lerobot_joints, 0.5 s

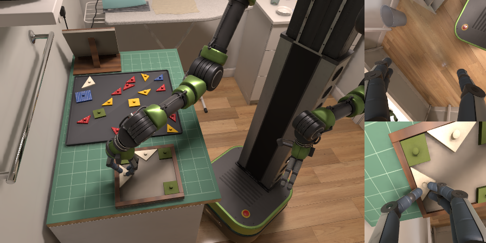R joints -13 30 68 -32 -74 -124, 683 -137 57, 0 0 -100, -77 64 0, 10, tips 0 -14 145, 12 13 147, -12 13 147. L joints -11 -43 135 0 -109 28, 213 240 21, 36 24 -90, -89 -20 -41, 126, tips 0 75 145, 12 -74 147, -12 -74 147. Torso joints 658. Base. Camera 895 369 870, -47 -50 -73, -76 64 5
{"right_j1.pos": -13.1, "right_j2.pos": 29.6, "right_j3.pos": 68.2, "right_j4.pos": -32.2, "right_j5.pos": -73.7, "right_j6.pos": -124.4, "right_grip.pos": 8, "right_thumb_x.pos": 0.0, "right_thumb_y.pos": -14.4, "right_thumb_z.pos": 145.3, "right_index_x.pos": 11.5, "right_index_y.pos": 12.9, "right_index_z.pos": 146.5, "right_middle_x.pos": -11.5, "right_middle_y.pos": 13.0, "right_middle_z.pos": 146.7, "left_j1.pos": -10.5, "left_j2.pos": -43.1, "left_j3.pos": 134.6, "left_j4.pos": 0.0, "left_j5.pos": -108.6, "left_j6.pos": 28.1, "left_grip.pos": 100, "left_thumb_x.pos": 0.0, "left_thumb_y.pos": 75.2, "left_thumb_z.pos": 145.4, "left_index_x.pos": 11.5, "left_index_y.pos": -74.1, "left_index_z.pos": 146.5, "left_middle_x.pos": -11.5, "left_middle_y.pos": -74.1, "left_middle_z.pos": 146.5, "t1.pos": 657.7, "forward.pos": 0.0, "left.pos": 0.0, "turn_left.pos": 0.0}

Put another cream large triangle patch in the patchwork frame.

{"right_j1.pos": -9.1, "right_j2.pos": 18.2, "right_j3.pos": 90.2, "right_j4.pos": -34.2, "right_j5.pos": -86.7, "right_j6.pos": -123.8, "right_grip.pos": 8, "right_thumb_x.pos": 0.0, "right_thumb_y.pos": -14.1, "right_thumb_z.pos": 145.4, "right_index_x.pos": 11.5, "right_index_y.pos": 12.6, "right_index_z.pos": 146.7, "right_middle_x.pos": -11.5, "right_middle_y.pos": 12.4, "right_middle_z.pos": 146.7, "left_j1.pos": -10.5, "left_j2.pos": -43.1, "left_j3.pos": 134.6, "left_j4.pos": 0.0, "left_j5.pos": -108.6, "left_j6.pos": 28.2, "left_grip.pos": 100, "left_thumb_x.pos": 0.0, "left_thumb_y.pos": 75.2, "left_thumb_z.pos": 145.4, "left_index_x.pos": 11.5, "left_index_y.pos": -74.1, "left_index_z.pos": 146.5, "left_middle_x.pos": -11.5, "left_middle_y.pos": -74.1, "left_middle_z.pos": 146.5, "t1.pos": 657.6, "forward.pos": 0.2, "left.pos": 0.0, "turn_left.pos": 0.0}
